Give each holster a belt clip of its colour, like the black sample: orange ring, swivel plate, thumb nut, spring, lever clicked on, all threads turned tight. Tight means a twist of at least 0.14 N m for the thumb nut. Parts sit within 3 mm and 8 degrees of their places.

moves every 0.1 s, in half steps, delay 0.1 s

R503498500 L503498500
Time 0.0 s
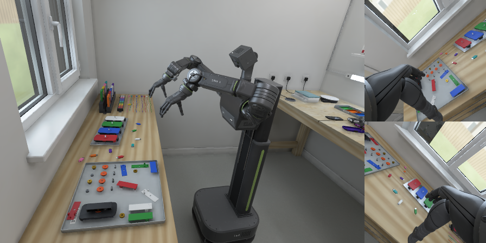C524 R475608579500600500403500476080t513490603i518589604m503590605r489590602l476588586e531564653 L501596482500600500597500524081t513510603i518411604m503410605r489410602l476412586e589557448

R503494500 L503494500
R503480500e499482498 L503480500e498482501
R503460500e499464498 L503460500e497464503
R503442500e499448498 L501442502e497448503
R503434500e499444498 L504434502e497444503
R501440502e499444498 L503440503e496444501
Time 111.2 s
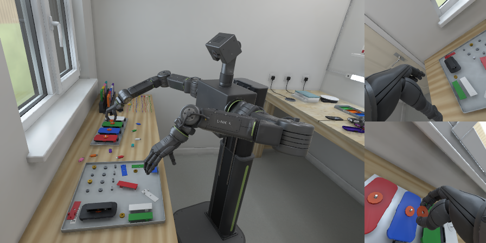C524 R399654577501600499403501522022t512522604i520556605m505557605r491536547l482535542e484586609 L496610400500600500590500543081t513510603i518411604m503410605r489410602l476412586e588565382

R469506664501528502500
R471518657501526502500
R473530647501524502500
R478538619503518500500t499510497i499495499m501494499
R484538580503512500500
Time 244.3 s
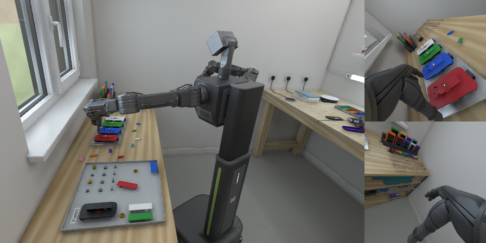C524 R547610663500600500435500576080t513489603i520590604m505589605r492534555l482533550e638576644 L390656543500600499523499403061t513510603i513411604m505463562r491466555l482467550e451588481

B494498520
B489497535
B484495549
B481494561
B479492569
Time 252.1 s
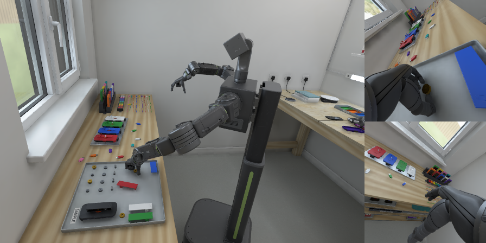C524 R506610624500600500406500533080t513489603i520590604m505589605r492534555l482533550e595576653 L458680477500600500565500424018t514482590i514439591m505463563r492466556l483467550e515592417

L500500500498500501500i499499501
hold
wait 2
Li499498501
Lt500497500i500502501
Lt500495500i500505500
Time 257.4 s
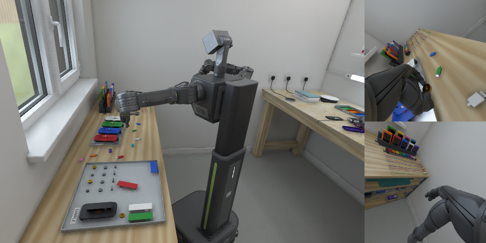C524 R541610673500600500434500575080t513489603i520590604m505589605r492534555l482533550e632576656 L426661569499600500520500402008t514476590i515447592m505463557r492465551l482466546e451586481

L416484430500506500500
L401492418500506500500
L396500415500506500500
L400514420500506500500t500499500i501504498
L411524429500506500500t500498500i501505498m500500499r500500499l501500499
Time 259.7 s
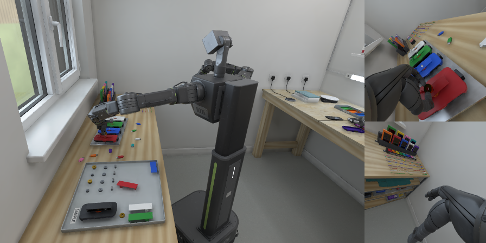C524 R541610673500600500434500575080t513489603i520590604m505589605r492534555l482533550e632576656 L396666546500600500514500401008t514476591i515448591m505463557r492466551l482466546e450589483

L503512503
L503512500
L502508499
L502504499
L502502499
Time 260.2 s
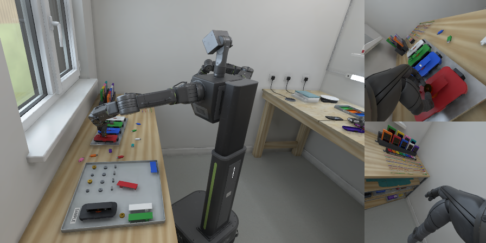C524 R541610673500600500434500575080t513489603i520590604m505589605r492534555l482533550e632576656 L396668547500600500514500401008t514476591i515448591m505463557r492466551l482466546e450590484

L503502500
Li500503499
L503502500
hold
L502498499t501497499
hold
Lr500500499l500500499
Lm500500499
Lt501496498
hold
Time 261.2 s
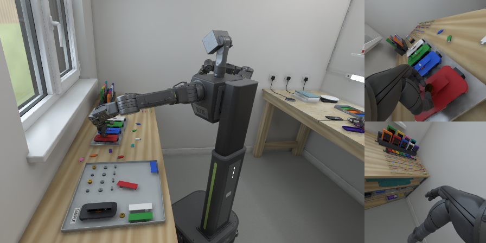C524 R541610673500600500434500575080t513489603i520590604m505589605r492534555l482533550e632576656 L396669547500600500514500401007t514476591i515449591m505463556r492466550l482466545e450590485

L503498500t501497498
Lm500500501
L504500499l500500501
Lr500500501
hold
L503502500
hold
Li501504499
L503498500t501496499m500500499r500499499l501500499
hold
Lt501496498r500499498
Lm500500499
Ll500500499
hold
Lt501495498i501505498
Lm500500499
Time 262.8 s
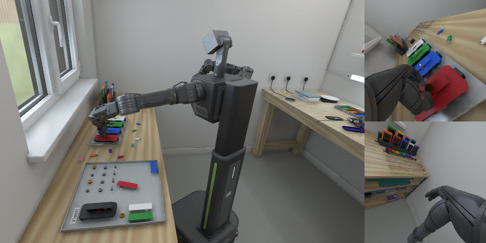C524 R541610673500600500434500575080t513489603i520590604m505589605r492534555l482533550e632576656 L396669547500600500514500401007t514476591i515449592m505463555r492464549l482466544e450590485

L502500499
L503500497
hold
hold
L506500498
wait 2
L506502500
hold
L506500500
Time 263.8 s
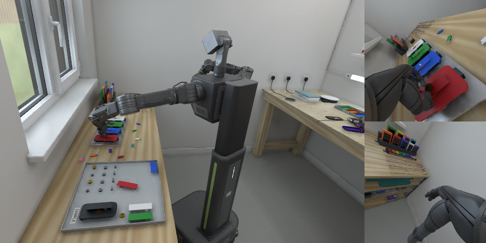C524 R541610673500600500434500575080t513489603i520590604m505589605r492534555l482533550e632576656 L396669547500600500514500401007t514476591i515449592m505463554r492464549l482466544e450590484

L504500502
hold
hold
L503500500
hold
L502502499
hold
L504500499
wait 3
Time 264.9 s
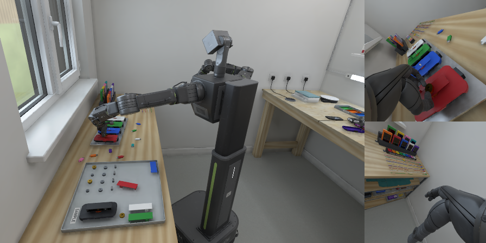C524 R541610673500600500434500575080t513489603i520590604m505589605r492534555l482533550e632576656 L396669547500600500514500401007t514476591i516449592m505463554r492464549l482466544e450590485

hold
L504494499
L504486499497498500500
L504478499
L503472500t501496498i500504498l500499500
L503478500t501497499i500503499m500500501
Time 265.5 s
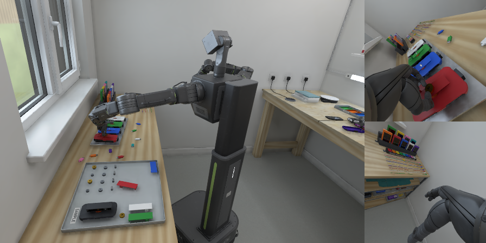C524 R541610673500600500434500575080t513489603i520590604m505589605r492534555l482533550e632576656 L396667546500600499514499401007t515476591i516450592m505463554r492464549l482466544e450590484

Lm500500502r499500501l500500501
hold
Lt500497499i500503499r500501501
L502496499m500500501r500501501
Ll500500501
hold
Lt500497499
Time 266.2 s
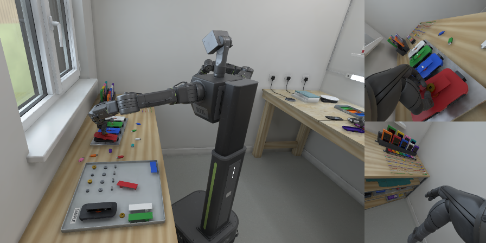C524 R541610673500600500434500575080t513489603i520590604m505589605r492534555l482533550e632576656 L396665547500600499515499401004t515474591i515451592m505463557r492465550l482466545e450589483

Li500502499
Lt500500501i500500501m500500506r500501505l501501504
Lt499496501i500503501
Lt500496501i501504501
Lt500501500i500496500
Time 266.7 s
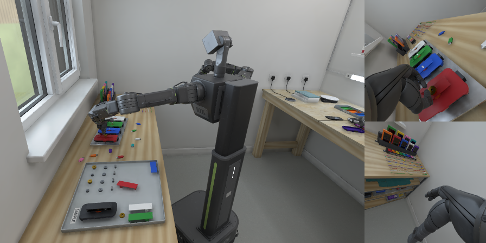C524 R541610673500600500434500575080t513489603i520590604m505589605r492534555l482533550e632576656 L396665546500600499515499401000t515471591i516453592m505464561r492466554l482467549e450589483

L506500500t500509500i499488500
L508502501t499513501i497485500
L510502499503500500500i498490500
L506502498t500505500
L504510499t500502499
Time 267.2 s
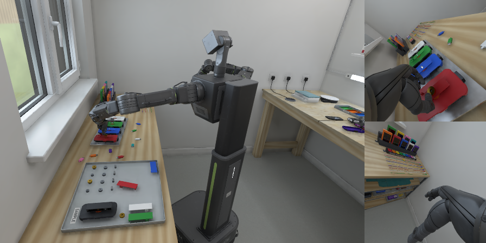C524 R541610673500600500434500575080t513489603i520590604m505589605r492534555l482533550e632576656 L397665547500600499515499401015t514480592i514441592m505463563r491466555l482467550e451589483

L502520499
L502524499
L502520499
L503512500
L503506500
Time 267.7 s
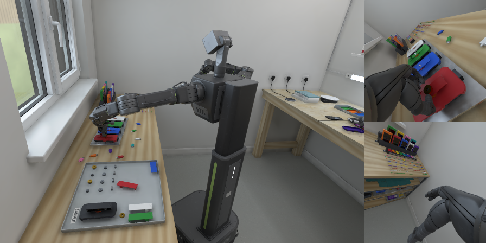C524 R541610673500600500434500575080t513489603i520590604m505589605r492534555l482533550e632576656 L397669546500600500515500401017t514482591i514440592m505463563r491466555l482467550e450590484

hold
hold
hold
Lt501495500i501505500
hold
Li501505500
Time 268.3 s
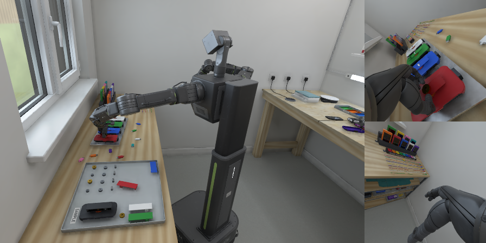C524 R541610673500600500434500575080t513489603i520590604m505589605r492534555l482533550e632576656 L397670547500600500515500401014t514479591i514442592m505463563r491466555l482467550e450591484

Lt500498500i500505500
Li500505500
Lt499502499i500501499
Lt500499499i501503498m500500498r500500499l500500499
Lt500497499m500500497r500500497l500500498
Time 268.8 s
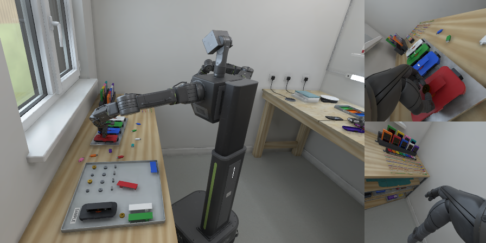C524 R541610673500600500434500575080t513489603i520590604m505589605r492534555l482533550e632576656 L397670547500600500515500401011t514478590i515447592m505463562r491466555l482467550e450591484

Lt501495499i501504499
Li500504499m500500497r500500498l501500498
Li500505499r500500498l501500498
Lm500500497r500500498
Lt500496499i501505498r500500498l500500498
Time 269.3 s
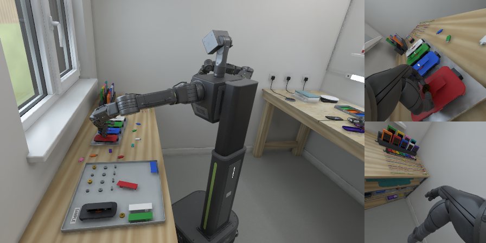C524 R541610673500600500434500575080t513489603i520590604m505589605r492534555l482533550e632576656 L397670547500600500515500401008t515476590i515448592m505463558r492467552l482467547e450591484

Lt500497499i501504498m500500497r500499498
Lt500498499i501503498l500499499
Lm500499500
Lm500500501r500499500
Lm500500502r500499501l500500501
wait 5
Lt500497499i500502499m500500501r500500501l500500501
Lt500502500i500496500m500500502r500500502
Lt500503500i500495500m500500503l500500502
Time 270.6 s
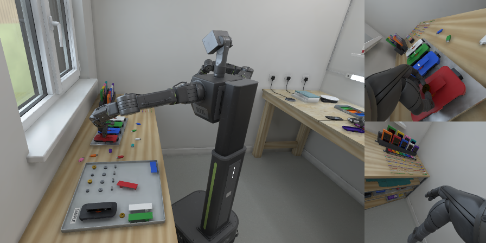C524 R541610673500600500434500575080t513489603i520590604m505589605r492534555l482533550e632576656 L397670547500600500515500401009t515476590i515447592m505463557r492465551l482466546e450591484

Lt501503500r500500502
Li499498500m500500502r500500502l500500502
Lt502500500i499500500
Lm500500501r500500501
Lt500497500i500503500m500500501r500500501l501500501
Lt500495499i501507499
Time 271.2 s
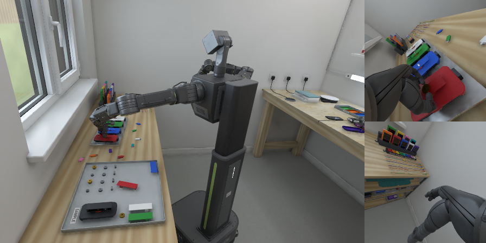C524 R541610673500600500434500575080t513489603i520590604m505589605r492534555l482533550e632576656 L397670547500600500515500401014t517479590i514442592m505463561r492465554l481466549e450591484

Lt499492498i501509498m500499501r500500501
Lt498494499i501507498
Li501506498l500500501
Lt498495498i502506498m500500501r500500501
Lt497494498i503506498
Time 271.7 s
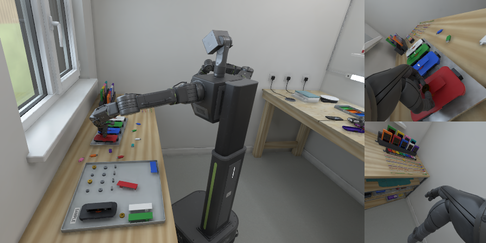C524 R541610673500600500434500575080t513489603i520590604m505589605r492534555l482533550e632576656 L397669547500600500515500401008t515475591i515447592m505462562r492465555l482466550e450591484

Lt497494498i504506498
Lt496493498i503507497
Lt497493498i503507497
Lt498493499i502507498
Lt498493499i500507498
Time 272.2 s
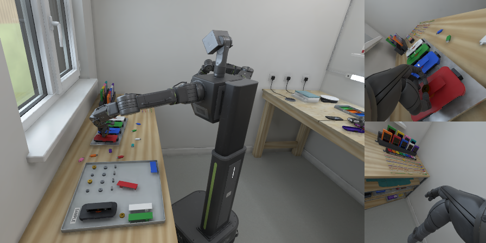C524 R541610673500600500434500575080t513489603i520590604m505589605r492534555l482533550e632576656 L397669547500600500515500401006t509474590i521449592m505463563r492465556l482466551e450591484

Lt497499500i502501500
Lt496502500i502497500
Lt497504500i503496500
Lt500504500i500496500
Lt506504500i495495500
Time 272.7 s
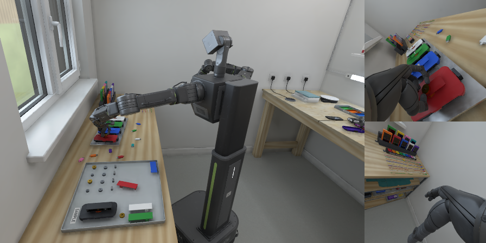C524 R541610673500600500434500575080t513489603i520590604m505589605r492534555l482533550e632576656 L397670547500600500515500401006t503474591i526448592m505463563r492465556l482466551e450591484

Lt511503500i490496500
Lt511502500i490497500
Lt507500499i494501499
Lt503496499i498505499
Lt501493498i501508498
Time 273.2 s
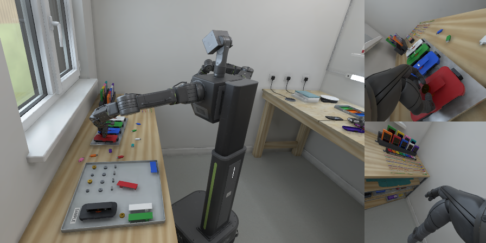C524 R541610673500600500434500575080t513489603i520590604m505589605r492534555l482533550e632576656 L397670547500600500515500401013t516478590i515443592m505463563r492465556l482466551e450591484

Lt499493499i501508498
Lt498495499
Li501506498
Lt497495498i502506498
Lt496494498i503506498
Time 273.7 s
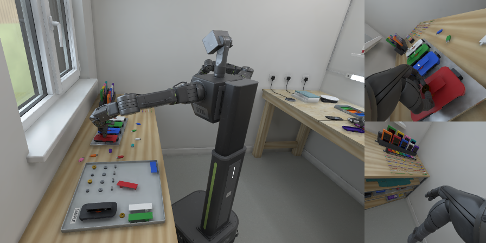C524 R541610673500600500434500575080t513489603i520590604m505589605r492534555l482533550e632576656 L397669547500600500515500401008t515475591i515447592m505463563r492465556l482466551e450591484

Lt496494498i504506498
Lt496493498i503507498
Li502507498
Lt498492499i501507498
Lt497498500i503502500
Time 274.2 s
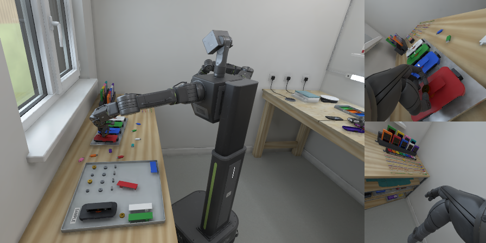C524 R541610673500600500434500575080t513489603i520590604m505589605r492534555l482533550e632576656 L397669547500600500515500401006t509474590i521449592m505463563r492465556l482466551e450591484

Lt496501500i503499500
Lt496503500i503496500
Lt498503500
Lt503503500i497495500
Lt509503500i492496500
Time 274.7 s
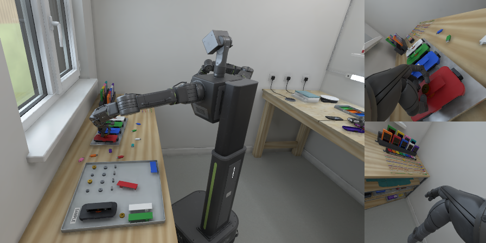C524 R541610673500600500434500575080t513489603i520590604m505589605r492534555l482533550e632576656 L397670547500600500515500401008t503475591i526447592m505463563r492465556l482466551e450591484

Lt512503500i489497500
Li492500499
Lt504498499i496503499
Lt502495499i500507499
Lt500492498i501508498
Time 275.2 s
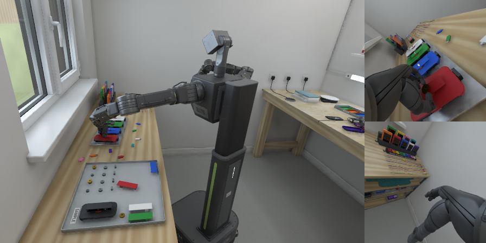C524 R541610673500600500434500575080t513489603i520590604m505589605r492534555l482533550e632576656 L397670547500600500515500401012t516478590i515444592m505463563r492465556l482466551e450591484

Lt499494499i501507498
Lt498495499
Lt497495498i502506498
Lt497494498i503506498
Lt496494498i504506498
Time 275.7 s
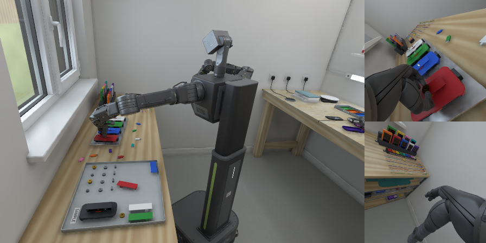C524 R541610673500600500434500575080t513489603i520590604m505589605r492534555l482533550e632576656 L397669547500600500515500401008t515475591i515447592m505463563r492465556l482466551e450591484

Lt496493498i503506498
Lt497493498i503507497
Lt498492498
hold
Lt497500500i502500500
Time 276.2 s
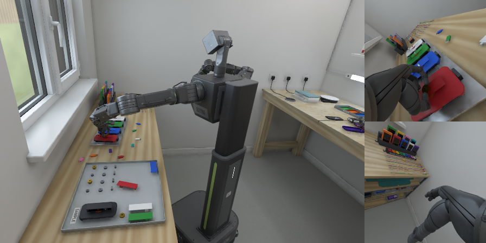C524 R541610673500600500434500575080t513489603i520590604m505589605r492534555l482533550e632576656 L397669547500600500515500401005t508473590i523450592m505463563r492465556l482466551e450591484

Lt496503500i503497500
hold
Lt501503500i499496500
Lt507503500i494495500
Lt511503500i490496500
